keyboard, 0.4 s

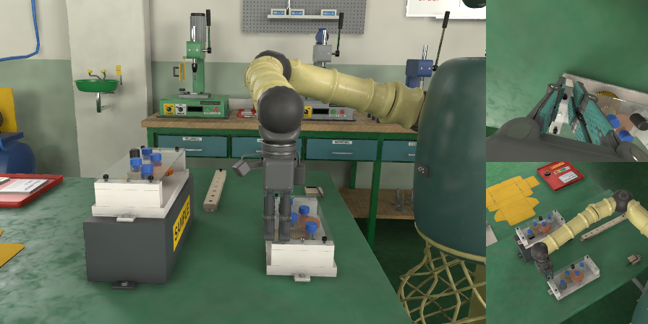R 70 329 771, 1 100 0, 8 0 100, 16. Base. Camera 1271, 0 25 97, 100 -2 0

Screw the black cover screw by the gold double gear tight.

> d3 s6 q44
